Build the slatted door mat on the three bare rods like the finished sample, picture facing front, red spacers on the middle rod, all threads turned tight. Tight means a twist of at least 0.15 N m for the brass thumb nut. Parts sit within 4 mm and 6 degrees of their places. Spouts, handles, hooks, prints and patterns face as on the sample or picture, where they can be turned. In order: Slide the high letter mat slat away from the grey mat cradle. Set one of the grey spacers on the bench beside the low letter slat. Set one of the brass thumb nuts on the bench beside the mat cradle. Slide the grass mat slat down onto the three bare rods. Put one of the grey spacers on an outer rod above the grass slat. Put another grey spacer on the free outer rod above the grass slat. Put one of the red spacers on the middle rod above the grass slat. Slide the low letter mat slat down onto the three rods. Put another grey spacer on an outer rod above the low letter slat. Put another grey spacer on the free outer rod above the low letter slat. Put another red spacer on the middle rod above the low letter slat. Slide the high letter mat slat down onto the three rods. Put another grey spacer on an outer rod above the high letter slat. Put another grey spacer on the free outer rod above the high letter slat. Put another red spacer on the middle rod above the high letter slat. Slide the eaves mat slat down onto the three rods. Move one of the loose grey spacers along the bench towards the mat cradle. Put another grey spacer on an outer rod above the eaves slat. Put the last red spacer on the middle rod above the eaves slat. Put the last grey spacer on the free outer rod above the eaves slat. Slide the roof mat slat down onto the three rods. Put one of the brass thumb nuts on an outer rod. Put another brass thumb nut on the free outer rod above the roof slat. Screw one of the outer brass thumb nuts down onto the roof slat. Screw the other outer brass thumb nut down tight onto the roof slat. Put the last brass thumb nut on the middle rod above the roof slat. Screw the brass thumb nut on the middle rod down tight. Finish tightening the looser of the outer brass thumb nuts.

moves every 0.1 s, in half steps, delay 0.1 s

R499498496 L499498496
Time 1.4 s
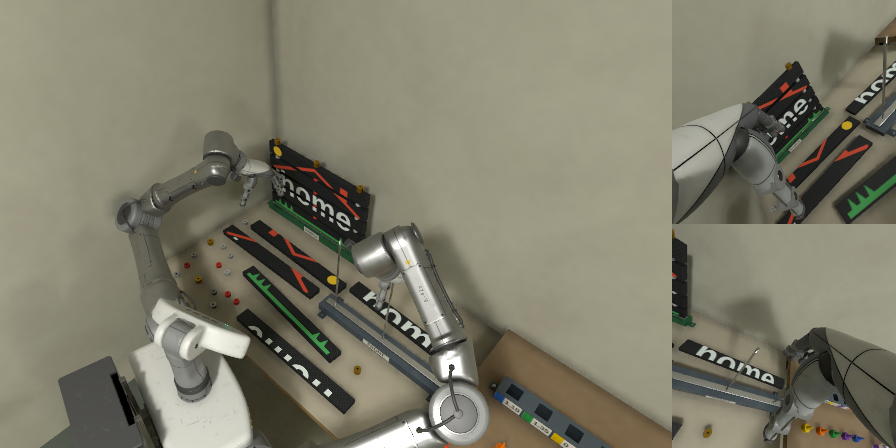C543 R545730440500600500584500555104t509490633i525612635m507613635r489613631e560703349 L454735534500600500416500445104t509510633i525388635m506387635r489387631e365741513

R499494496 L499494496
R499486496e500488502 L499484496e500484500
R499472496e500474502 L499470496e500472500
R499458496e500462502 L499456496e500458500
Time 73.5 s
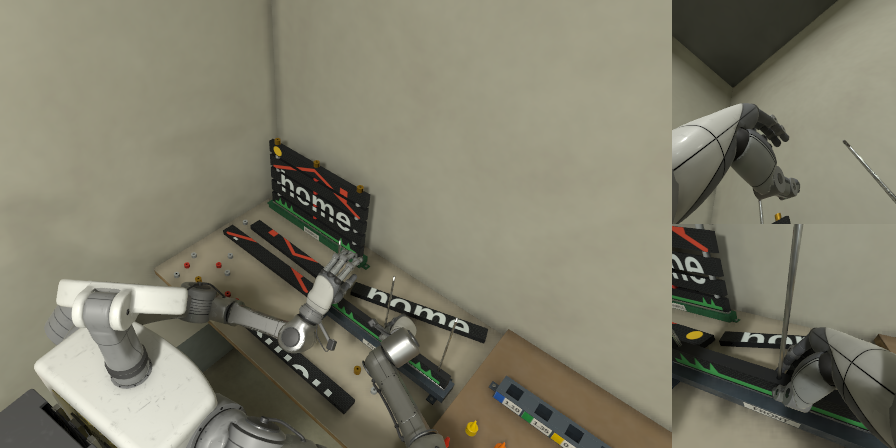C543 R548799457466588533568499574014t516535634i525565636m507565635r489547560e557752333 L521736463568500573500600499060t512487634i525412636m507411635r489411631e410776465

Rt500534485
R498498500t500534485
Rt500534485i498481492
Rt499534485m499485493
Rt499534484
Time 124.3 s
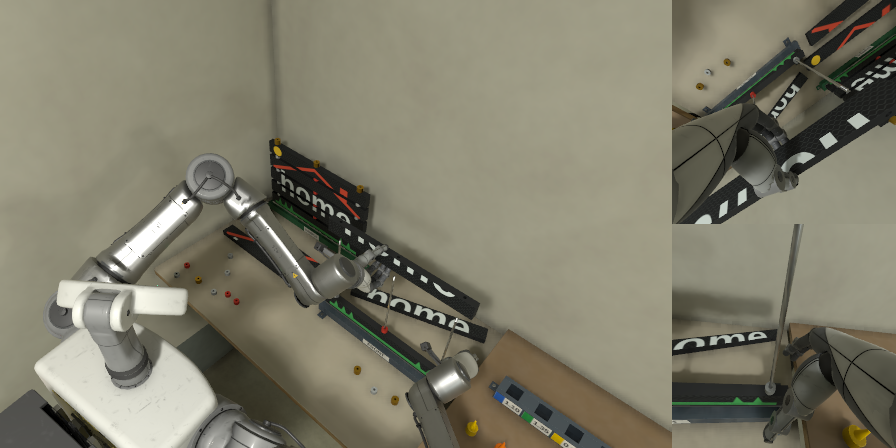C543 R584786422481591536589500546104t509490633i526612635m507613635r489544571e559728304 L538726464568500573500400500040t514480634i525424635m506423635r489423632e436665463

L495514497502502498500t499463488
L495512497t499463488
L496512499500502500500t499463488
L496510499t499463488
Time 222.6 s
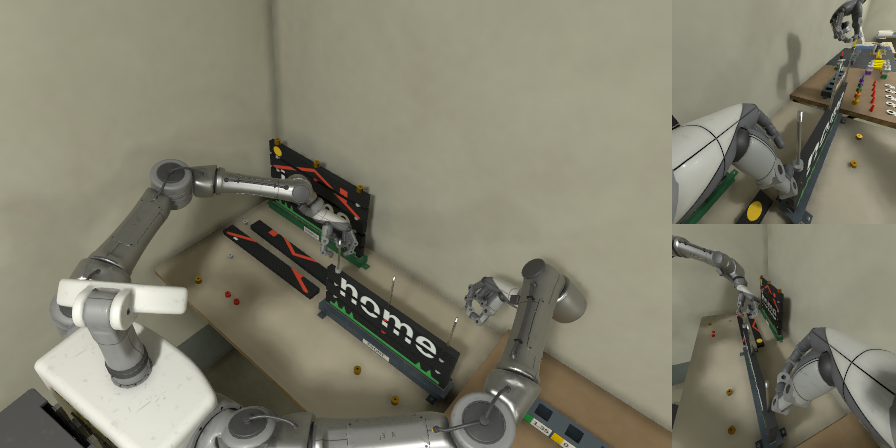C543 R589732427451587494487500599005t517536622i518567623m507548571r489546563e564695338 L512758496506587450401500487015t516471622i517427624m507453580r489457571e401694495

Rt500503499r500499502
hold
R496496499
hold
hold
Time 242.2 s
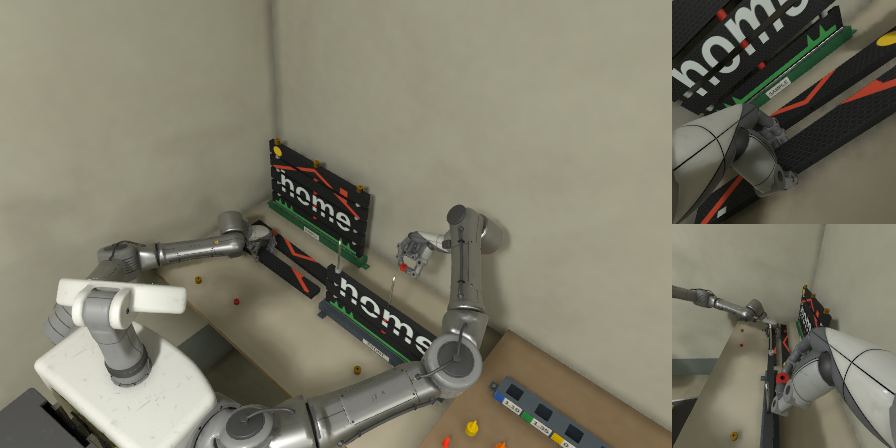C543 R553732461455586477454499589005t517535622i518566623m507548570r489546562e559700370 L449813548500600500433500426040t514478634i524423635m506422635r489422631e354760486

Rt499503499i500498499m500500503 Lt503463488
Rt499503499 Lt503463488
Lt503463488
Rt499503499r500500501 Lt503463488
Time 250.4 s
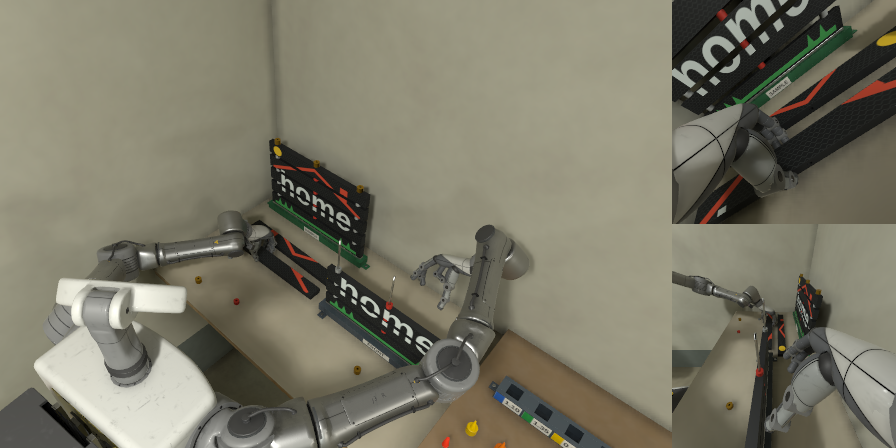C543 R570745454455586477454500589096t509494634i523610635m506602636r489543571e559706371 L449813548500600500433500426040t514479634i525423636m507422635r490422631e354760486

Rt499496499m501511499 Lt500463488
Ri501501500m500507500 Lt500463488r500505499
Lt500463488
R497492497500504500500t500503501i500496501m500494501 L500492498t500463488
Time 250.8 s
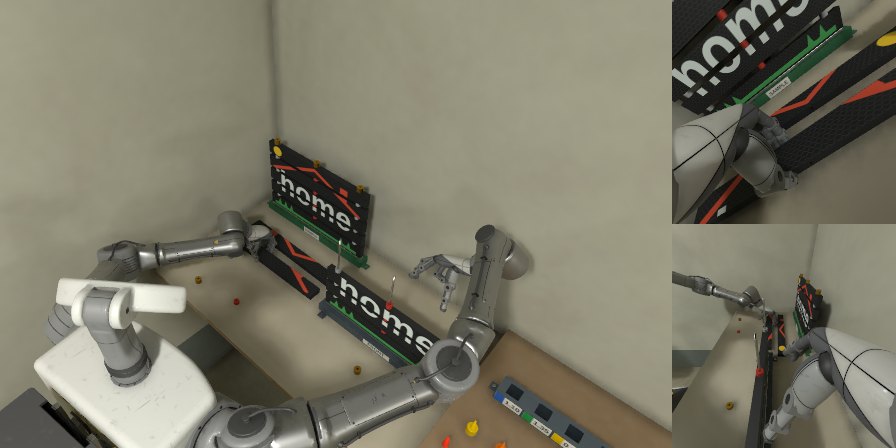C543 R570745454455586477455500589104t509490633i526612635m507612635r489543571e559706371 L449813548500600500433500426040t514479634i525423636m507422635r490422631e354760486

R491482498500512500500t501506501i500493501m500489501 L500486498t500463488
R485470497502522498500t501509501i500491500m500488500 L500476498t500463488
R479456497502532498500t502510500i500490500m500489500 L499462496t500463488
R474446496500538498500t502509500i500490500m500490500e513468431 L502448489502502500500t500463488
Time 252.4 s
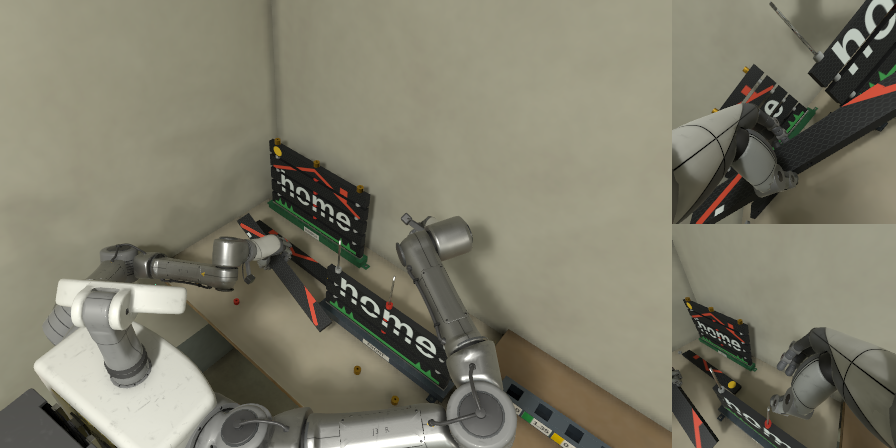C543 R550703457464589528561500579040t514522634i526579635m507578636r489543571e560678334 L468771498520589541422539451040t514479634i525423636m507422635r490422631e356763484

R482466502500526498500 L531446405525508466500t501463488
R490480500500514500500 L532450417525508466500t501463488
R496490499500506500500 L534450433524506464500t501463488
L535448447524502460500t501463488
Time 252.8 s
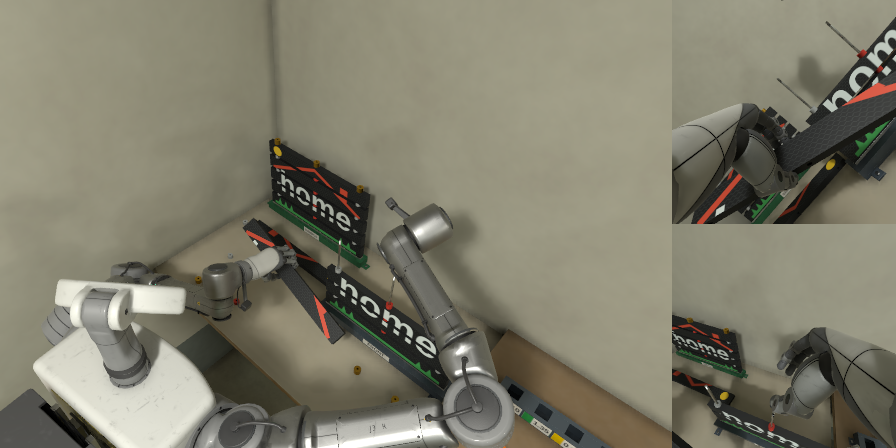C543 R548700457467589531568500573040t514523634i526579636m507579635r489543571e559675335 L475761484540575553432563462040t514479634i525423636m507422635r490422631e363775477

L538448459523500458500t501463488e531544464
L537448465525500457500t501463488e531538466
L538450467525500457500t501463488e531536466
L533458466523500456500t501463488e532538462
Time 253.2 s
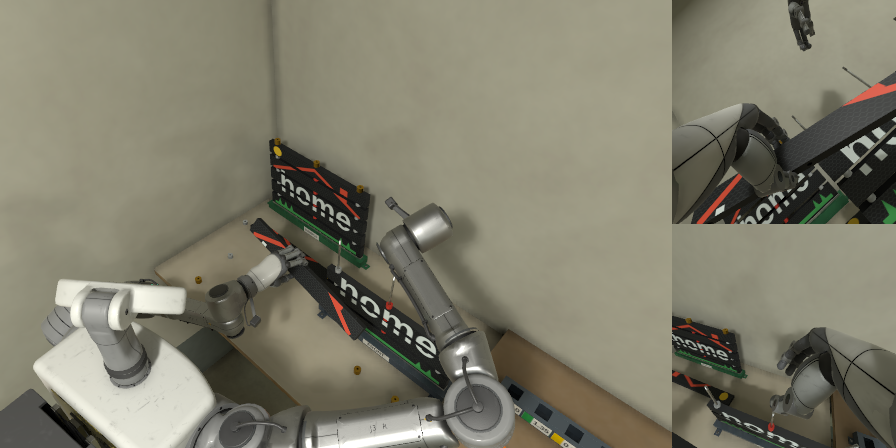C543 R549700457467589531568500573040t514523634i526579636m507579635r489543571e559675335 L486749476560546565458588477040t514479634i525423636m507422635r490422631e370784469

L528470461523498456500t501463488e528536459
R496498499 L518486455525496457500t501463488e521534458
L510502446525496457500t501463488e518530461
L516508443522498462500t501463488e528522469
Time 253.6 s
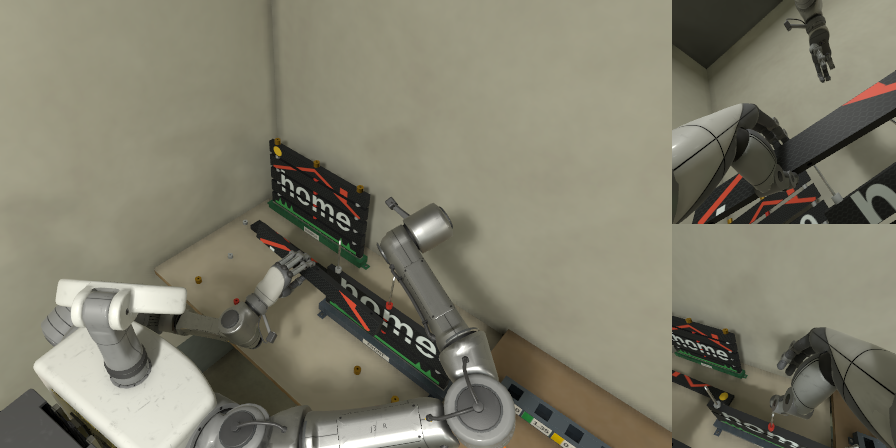C543 R548700457467589531568500573040t514523634i526579636m507579635r489543571e559675335 L490745467567518572484598491040t514479634i526423636m507422635r490422631e375791460

L532498450516498472500t501463488e550512478
L552478459512498481500t501463488
L573460469506500488500t501463488
L587446476t501463488
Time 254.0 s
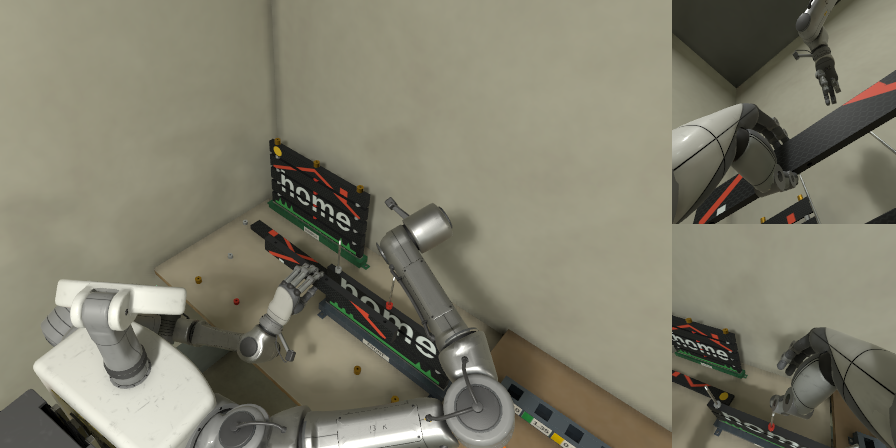C543 R549700457467589531568500573040t514523634i526579636m507579635r489543571e559675335 L503740458568500573500600500040t514479634i526423636m507422635r490422631e390792456

L592440479t501463488i497520494
L594438479t501463488e609464485
L592438481t501463488e606458486
L589442486t501463488e597454486
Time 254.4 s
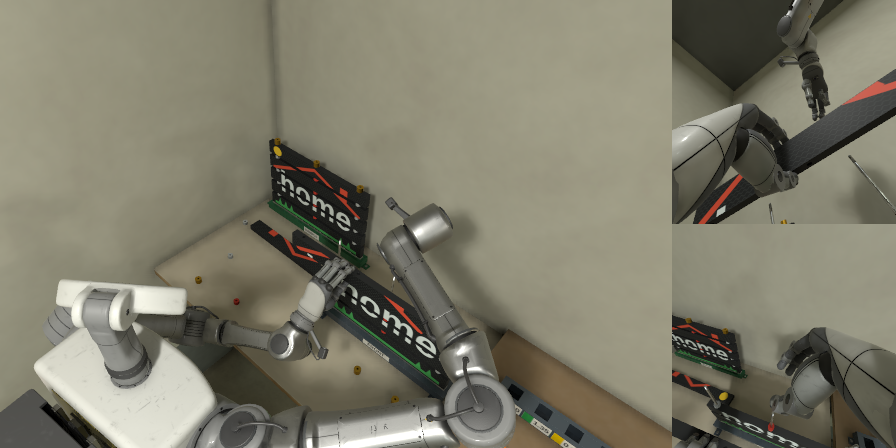C543 R549700457467589531568500573040t514523634i526579636m507579635r489543571e559675335 L524728454568500573500600500040t514479634i524423635m507423635r489422631e412786452

L582454498t501463488
L569468515t501463488
L554486531t501463488
L540496538t501463488
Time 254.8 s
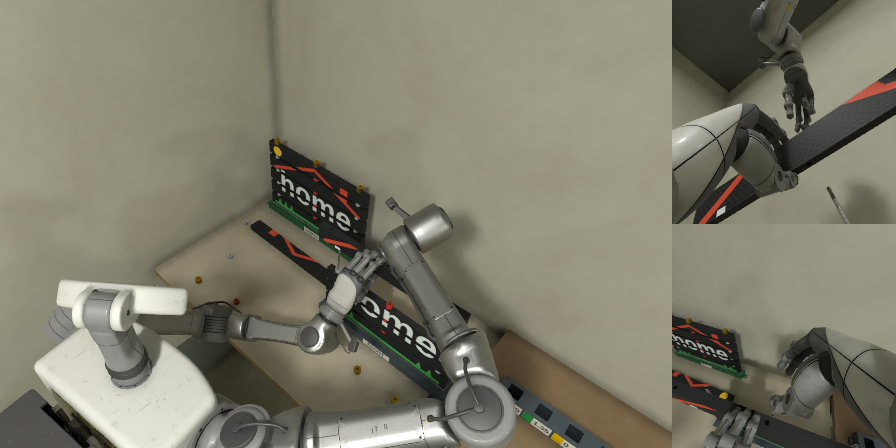C543 R549700457467589531568500573040t514523634i526579636m507579635r489543571e559675336 L537723456568500573500600500040t514479634i524423635m507423635r489422631e426777451

L524504532t501463488
L511506520t501463488
L502506510t501463488
L498502502t501463488
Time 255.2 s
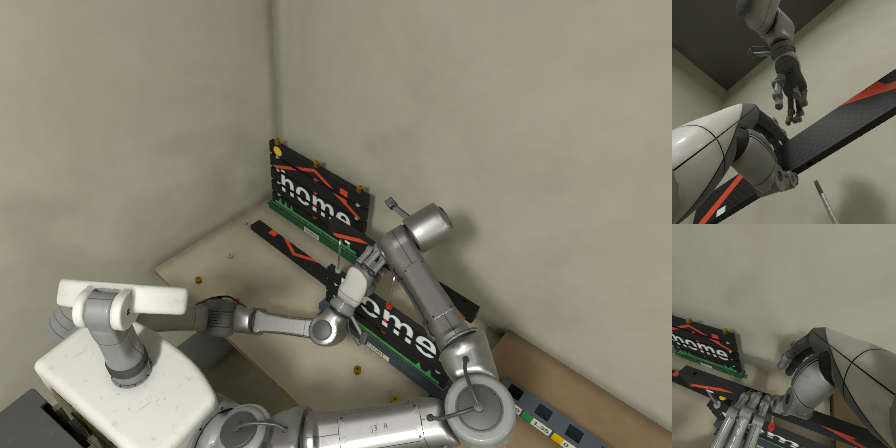C543 R548700457467589531568500573040t514523634i526579636m507579635r489543571e559675335 L541725461568500573500600500040t514479634i524423635m507423635r489422631e427775452

Lt501463488r499505499
Lt501463488
Lt501463488
Lt501463488
Lt501463488
Lt501463488
Lt501463488
Lt501463488
Lt501463488
Lt501463488
R494498499 L494498499t501463488
Lt501463488
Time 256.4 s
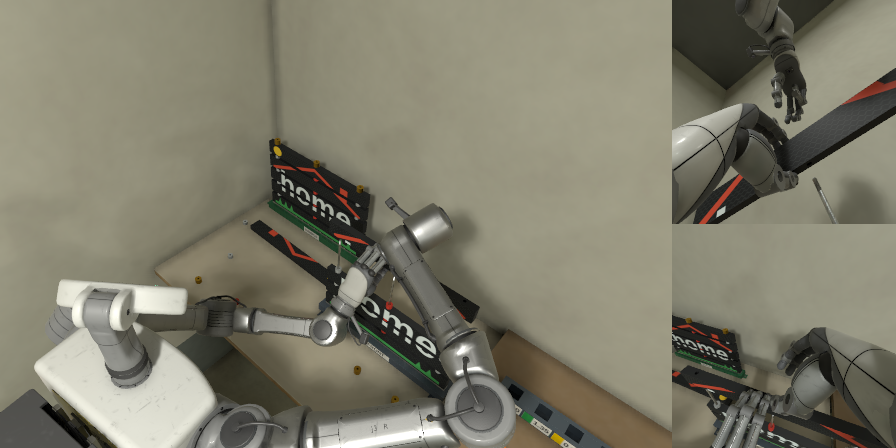C543 R548700457467589531568500573040t514523634i526579636m507579635r489543571e559675336 L541725461568500573500600500040t514479634i524423635m507423635r489422631e427775452

Lt501463488
Lt501463488
Lt501463488
Lt501463488
L496500501t501463488
L494504501t500463488
L494508501t500463488
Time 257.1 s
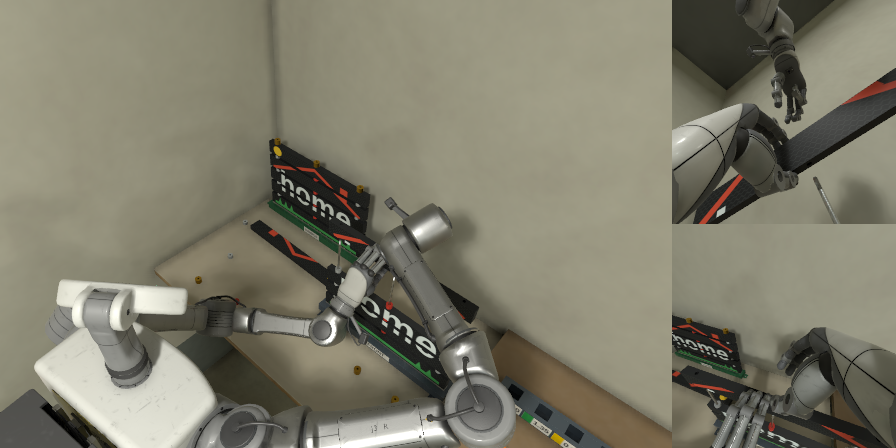C543 R548700457467589531568500573040t514523634i526579636m507579635r489543571e559675336 L541726461568500573500600500040t514479634i524423635m507423635r489422631e426776452

L496508501502500498500t500463488
L496508501t500463488
L496508499t500463488
L496508499t500463488
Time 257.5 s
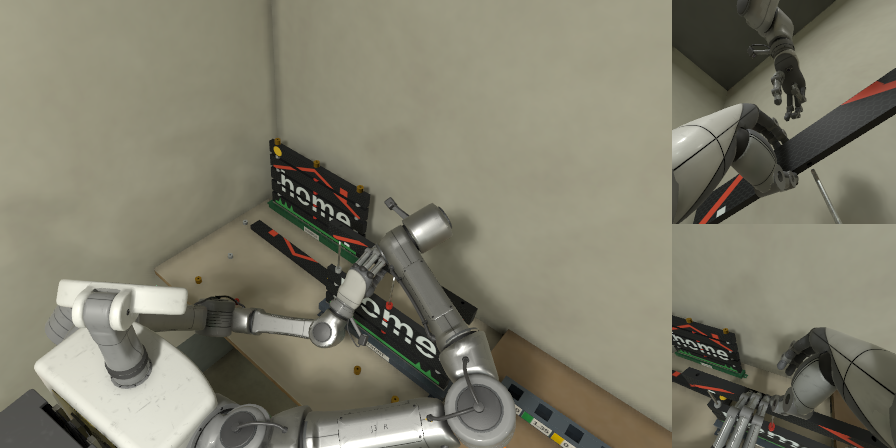C543 R548700457467589531568500573040t514523634i526579636m507579635r489543571e559675336 L541728462568499573500600501040t514479634i524423635m507423635r489422631e426776452

L496508499t500463488
L496506499t500463488
L498506498t500463488
Lt500463488
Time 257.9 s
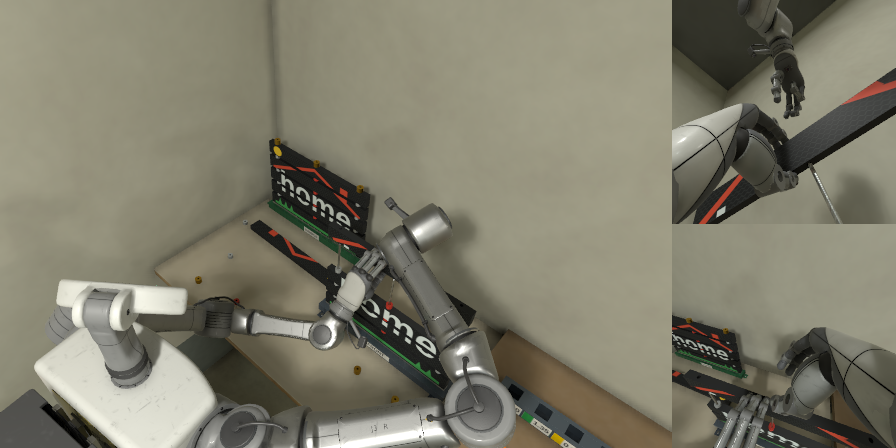C543 R548700457467589531568500573040t514523634i526579636m507579635r489543571e559675336 L541730462568499573500600501040t514479634i524423635m507423635r489422631e425777452

L496500499t500463488r501506499
L496498499t500463488i499520495
Lt500463488
Lt500463488
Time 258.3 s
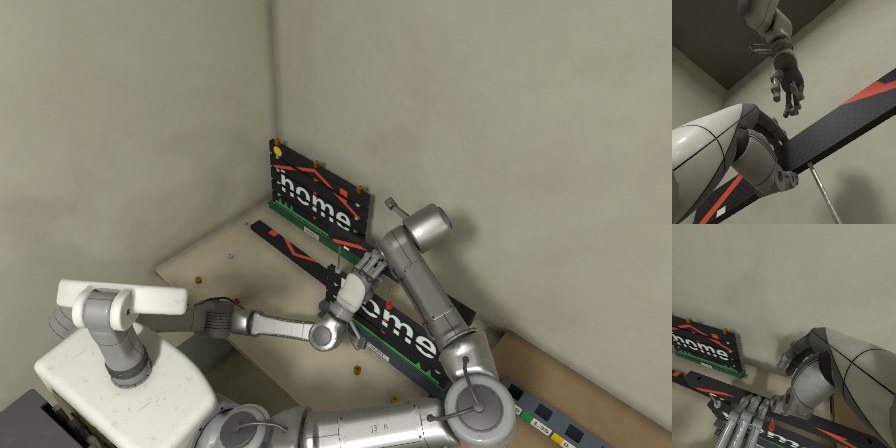C543 R548700457467589531568500573040t514523634i526579636m507579635r489543571e559675336 L541731462568499573500600501040t514479634i525423636m507423635r489422631e425777452

Lt500463488
R496498501 Lt500463488
R496510501 L496500501t500463488
R496528499 L496502501t500463488
R495548497 L496506499t500463488
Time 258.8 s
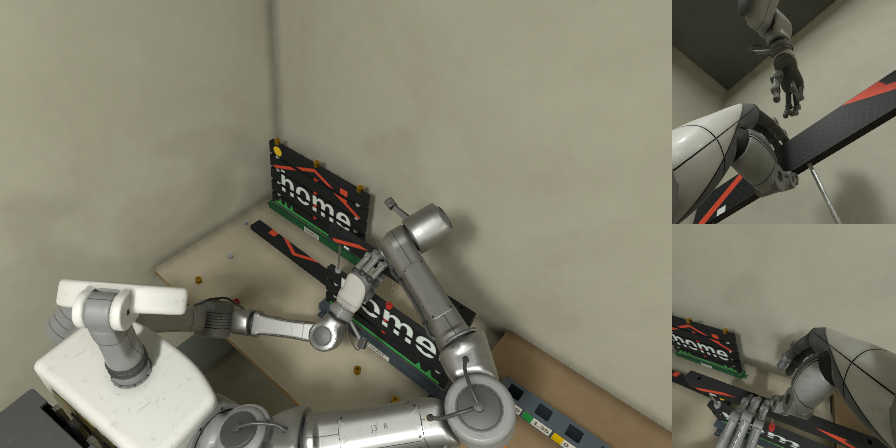C543 R548702458467589531568500573040t514523634i526579636m507579635r489543571e559676335 L541731462568499573500600501040t514479634i525423636m507423635r489422631e425777452

R497560497502498500500 L498506498t500463488
R498568498 L498508498t500463488
R498568498 L498508498t500463488
R496562499 L496508499t500463488
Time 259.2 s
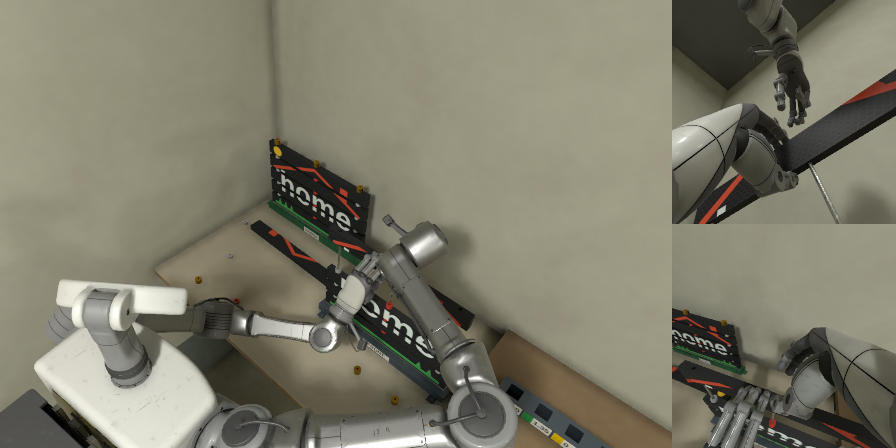C543 R548715457467589531568499574040t514523634i526579636m507579635r489543571e561682334 L541734462568499573500600501040t514479634i525423636m507423635r489422631e425778452

R496556499e506520501 L496508499t500463488
R496550499 L496506499t500463488i498520494
R496544499 Lt500463488
R496538499 L498500500t500463488m500512496
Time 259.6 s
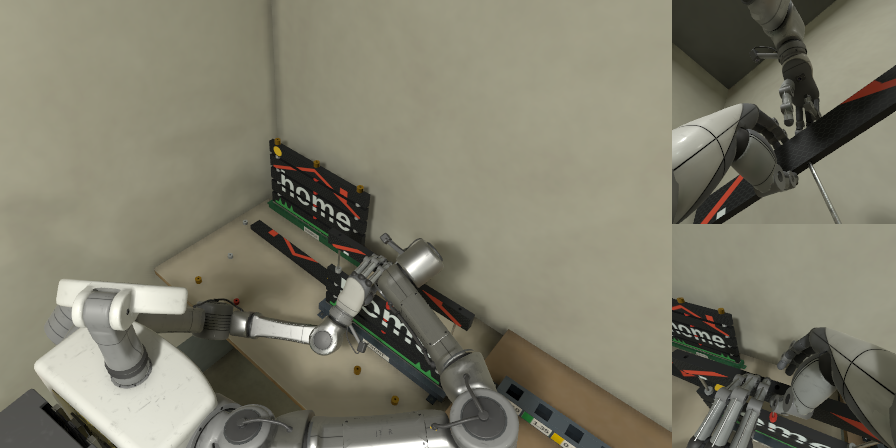C543 R548726457467589531568499574040t514523634i526579636m507579635r489543571e562686334 L540735462568499573501600500040t514479634i525423636m507423635r489423631e424778451

R498528498t500501500i500498500m500499500 L498500500t500463488
R498518498t501505500i500495500m500495500 Lt500463488
R498508500i500495500 Lt500463488
Rt501504500i500494500m500495500 Lt500463488
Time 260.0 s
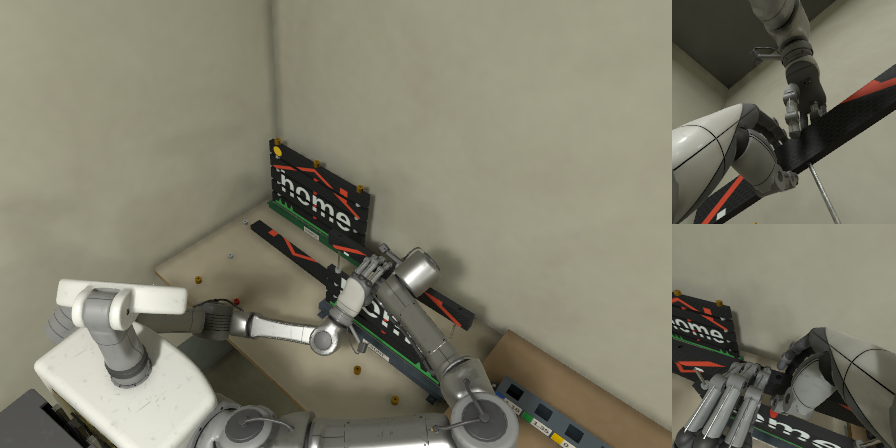C543 R548732457467589531568500574032t515526634i526575636m507575635r489543571e563688334 L541736462568499573501600500040t514479634i524423636m507423635r489423631e424778451

Rt501504500i500494500m500495500 Lt500463488
R496498499i500494500m500495500 Lt500463488
Rt501504500i500494500m500495500 Lt500463488
Rt501504500i500494500m500495500 Lt500463488
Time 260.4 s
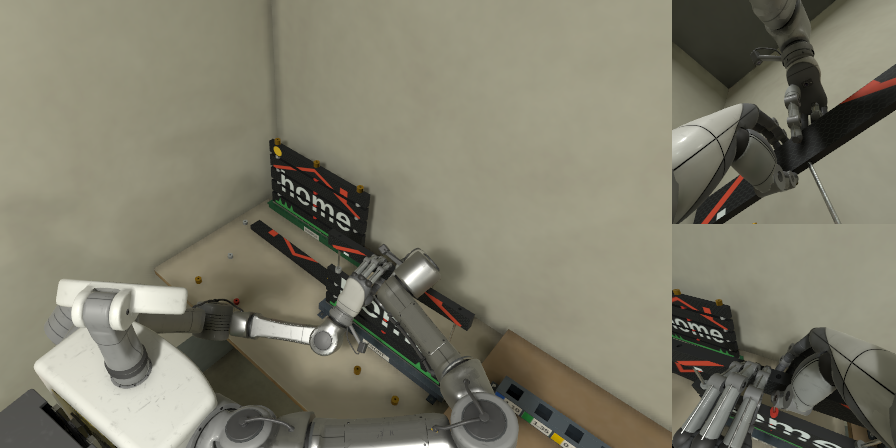C543 R548732457467589531568500574023t515530634i526569636m507569635r489543571e563688334 L541736462568499573501600500040t514479634i524423636m507423635r489423631e424778451

R498498498i500499500m500495500 Lt500463488
Rt501504500m500499500 Lt500463488
Rt499500500i500497499m500499499 Lt500463488
Rt501512497i499490497m500493497r500501499 Lt500470492i499516496m500510497r500504499
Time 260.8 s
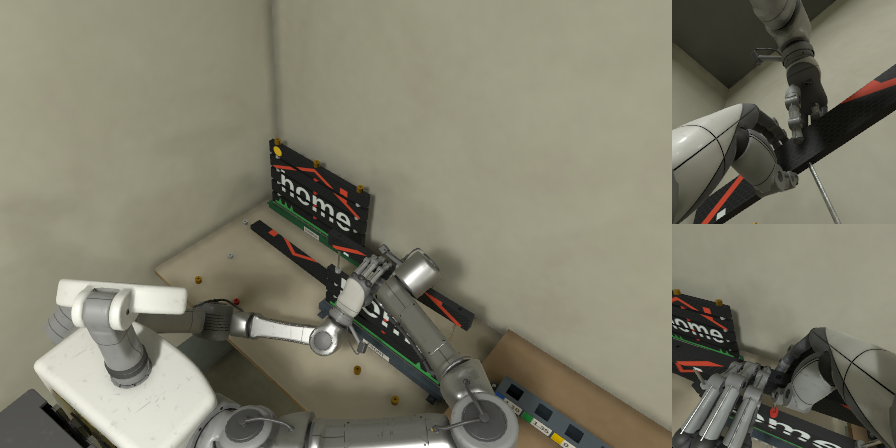C543 R548732457467589531568499574018t516533634i526567636m507567636r489543571e563689334 L541736462568499573501600500040t514479634i524423636m507423635r489423631e424778451

Rt502524491i497484495m499486494r500500497 Lt499488498i500506499m500504499r500502500
Rt504534484i496480492m499482491r500500497 Lt500501500i500499500m500499500r500499500
R496498499t504534485r500500497
Rt504534485i497480492m499483492r500500497 Li500499500m500499500r500499500
Rt503533485r500500497 Lt500500499i500499500m500499500r500499500
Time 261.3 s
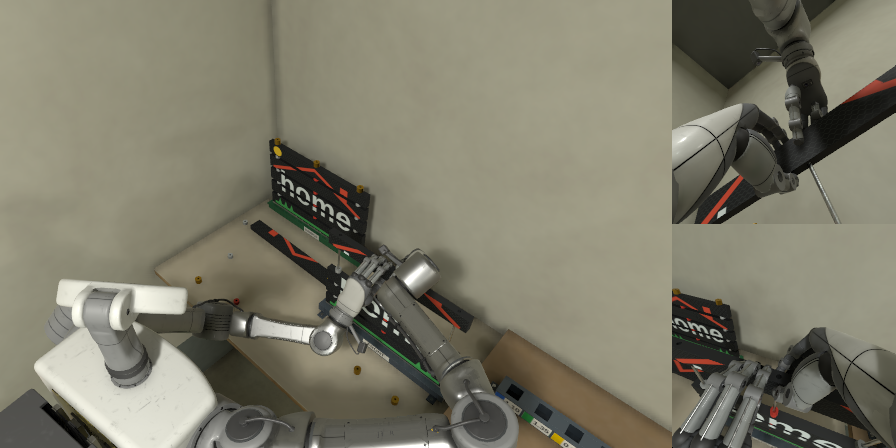C543 R548733457467589531568500574014t516535634i525565636m507565635r489543567e563689334 L541736462568499573501600500044t513481634i525421636m507421635r489422631e424778451

Rt503533485r500501497 Lt500502500i500497500m500497500r500497500
Rt503533485r500501497 Lt499505500i500494500m500494500r500494500
Rt503533485r500501497 Lt499507500i500492500m500491500r500491500
Rt503533485r500501497 Lt499505500i500493500r500492500
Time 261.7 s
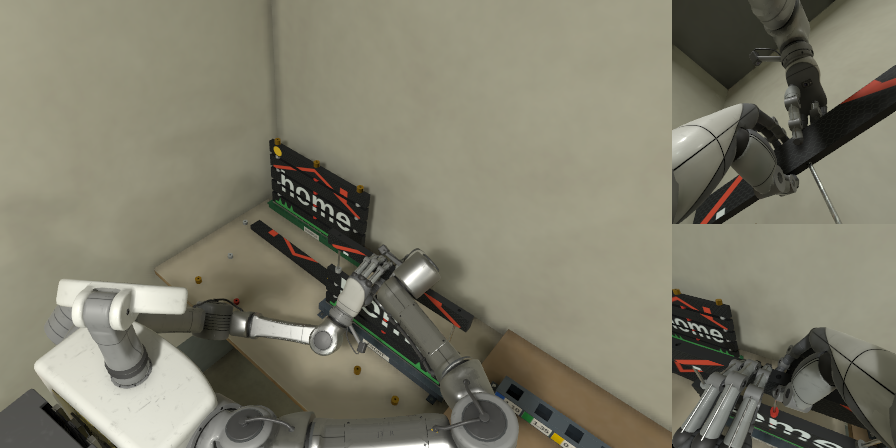C543 R548733457467589531568500574014t516535634i526565636m507565635r489544563e563689334 L541736462568499573501600500052t513485634i525417636m507417635r489417631e424778451

Rt503533485 Lt500502500
Rt503533485r500501499
Rt503533485r500502499 L495498497t500499500
Rt503533485 L488498491
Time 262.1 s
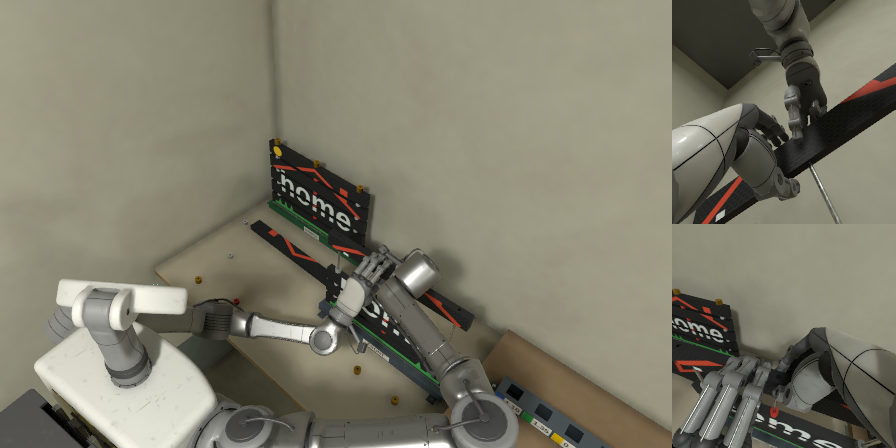C543 R548733457467589531568500574014t516535634i526565636m507565635r489546560e563689334 L541736462568499573501600501060t512488634i525411636m507411635r489411631e424778451

Rt503533485 L479498480
Rt503533485 L471498472
Rt503533485 L468496468500500500500
Rt503533485 L477496479
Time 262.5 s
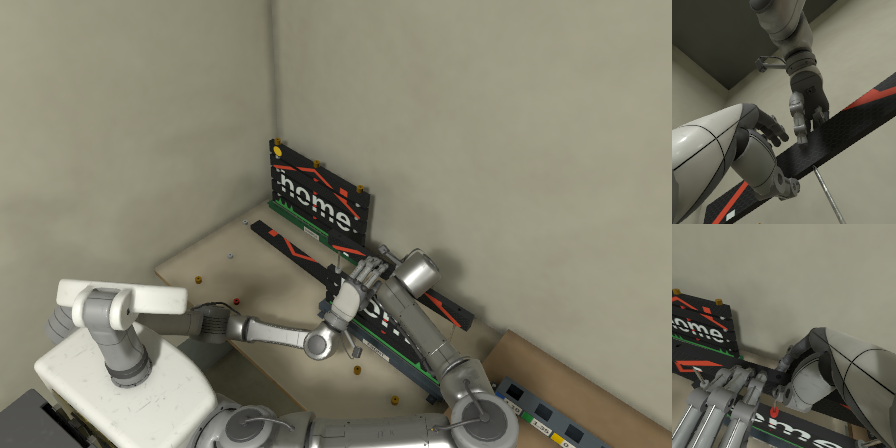C543 R548733457467589531568500574014t516535634i526565636m507565635r489547560e563689334 L536736456568500573500600500060t512487634i525411636m507411635r489411631e421781450

Rt503533485 L488498491
Rt503533485
Rt503533485
Rt503533485
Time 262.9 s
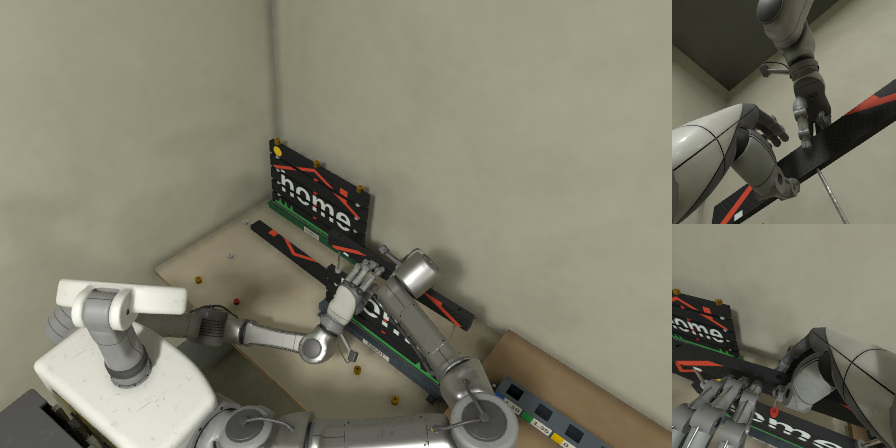C543 R548733457467589531568500574014t516535634i526565636m507565635r489547560e563689334 L535736455568500573500600500060t512487634i525411636m507411635r489411631e421782449

R496496499500500502500t503533485 L493496495
R496498499t503533485 L488498491
R498500498502500502500t503533485 L487498489
R498500498t503533485 L488498491e499500504
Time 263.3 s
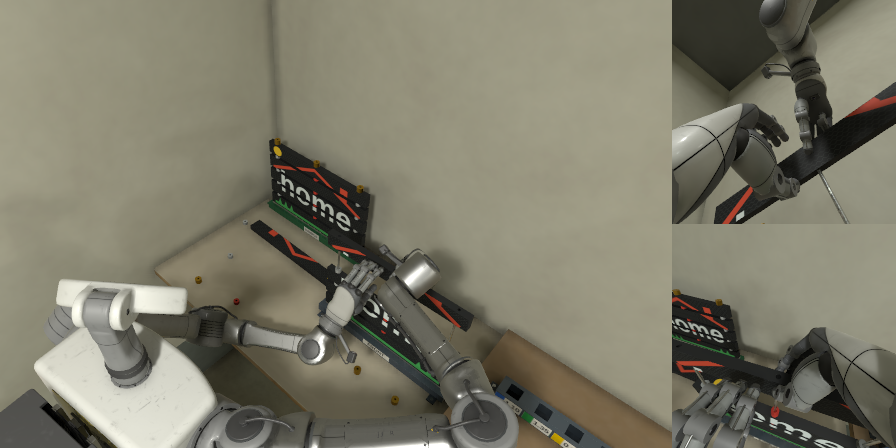C543 R548733457466588532568500574014t516535634i526565636m507565635r489547560e563689333 L533736454568500573500600500060t512487634i525411636m507411635r489411631e420783449

R498500498502500502500t503533485 L492498494
R496500499502500502500t503533485 L495498497
R496500499502500502500t503533485
R496500499502500502500t503533485
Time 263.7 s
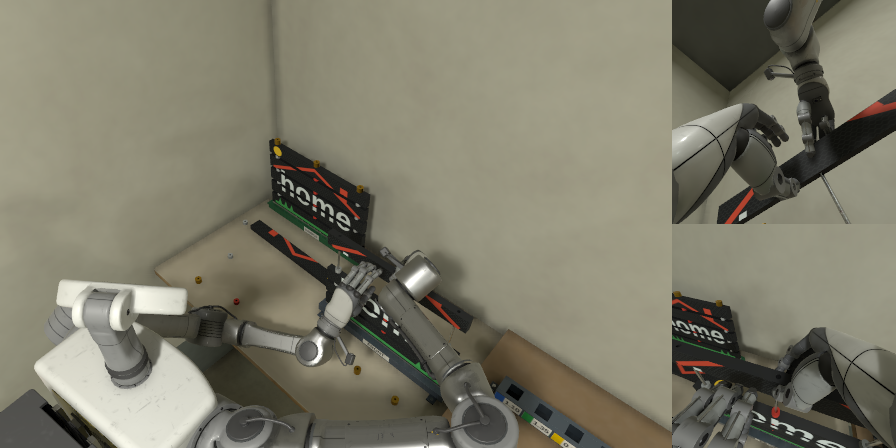C543 R548734457465588533568499574014t516535634i526565636m507565635r489547560e563690333 L533736453568499573500600500060t512487634i525411636m507411635r489411631e420783449

R498506498t503533485
R496516499t503533485
R496538499t503533485
R496556499t503533485
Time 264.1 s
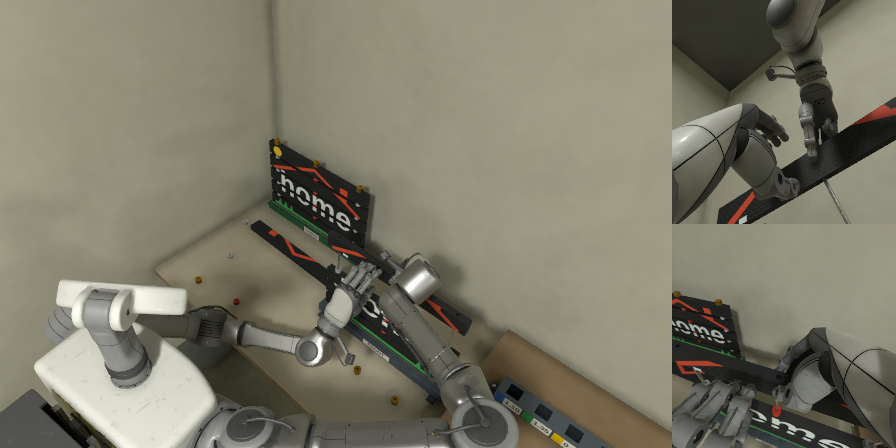C543 R548738457465587534568499573014t516535634i526565636m507565635r489547560e563692333 L533736453568499573500600500060t512487634i525411636m507411635r489411631e420783449

R498570498t503533485e506532507
R498570498t503533485
R496558499t503533485
R496542499t503533485
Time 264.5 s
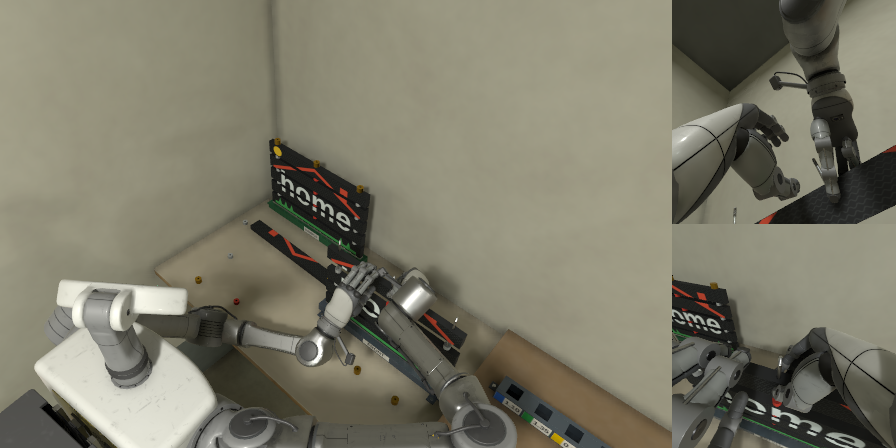C543 R548753457464587534568499574014t516535634i526565636m507565635r489547560e565699333 L533736453568500573500600500060t512487634i525411636m507411635r489411631e420783449

R498522498t503534485
R498510498t503534485
Rt503534485
Rt503534485i497481493 L496498499
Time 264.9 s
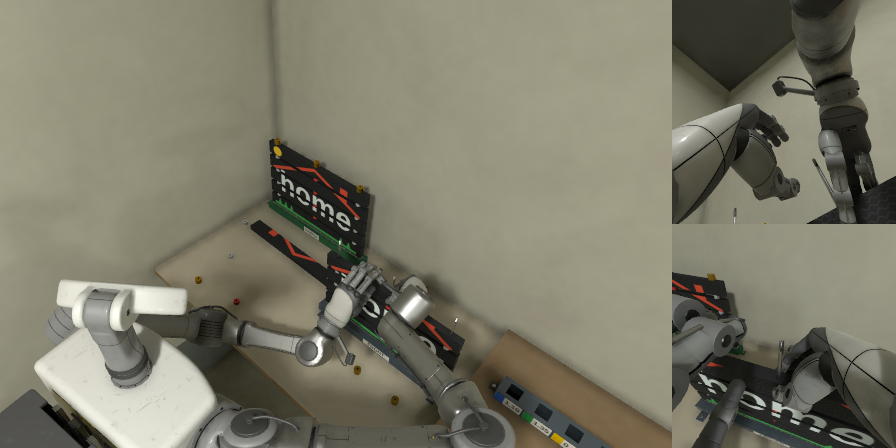C543 R548756457464587534568499574014t516535634i526565636m507565635r489547560e565702334 L533736453568499573500600500060t512487634i525411636m507411635r489411631e420783449

Rt503534485
Rt503534485
Rt503534485
R496498499t503534485
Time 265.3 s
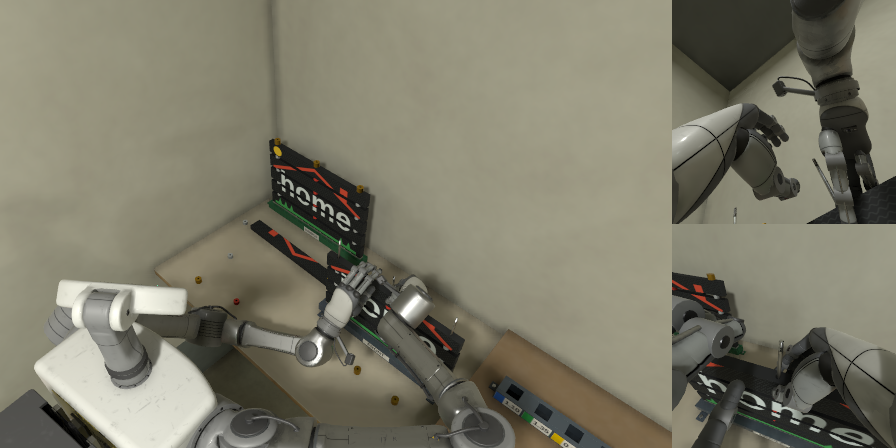C543 R548756457464587534568499573014t516535634i528565636m507565635r489547560e565702334 L533736453568500573500600500060t512487634i525411636m507411635r489411631e420783449

Rt503534485
Rt503534485 Lt499504501i498495501m499509497r499504499
Rt503534485 Lt498512501i496486501m498525484r499521491
Rt503534485 Lt497518500i494484500m499539460r499543468
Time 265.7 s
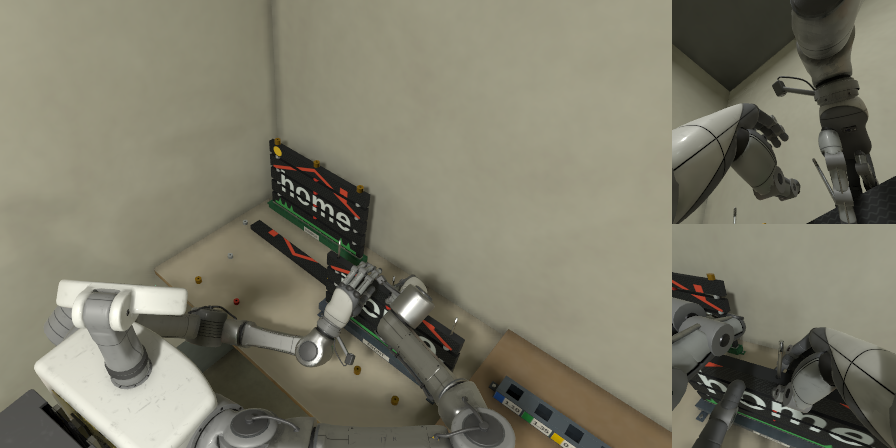C543 R548756457464587534568499573014t516535634i528565636m507565635r489547560e565702334 L533736453568500573500600500062t512492635i523404637m506423630r488418629e420783449

Rt503534485 Lt497518499i493484498m501530454r500539450
Rt503534485 Li495490497m501515468r501521453
Rt503534485i495481492 Li498495498
Rt503534485 Lm500501494
